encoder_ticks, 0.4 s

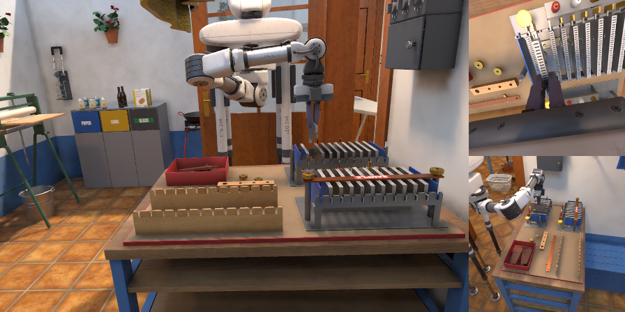R joints 35 107 -75 118 112 -95 -95, 597 185 196, 0 0 -100, -2 100 0, 8. Torso joints 682. Base. Camera 1578 -2 391, -96 -6 -29, -5 100 -5
2448,3265,1196,3390,3322,968,967,8,682,0,0,2048

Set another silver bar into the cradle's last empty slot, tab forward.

2449,3246,1172,3407,3292,983,975,0,682,0,0,2048
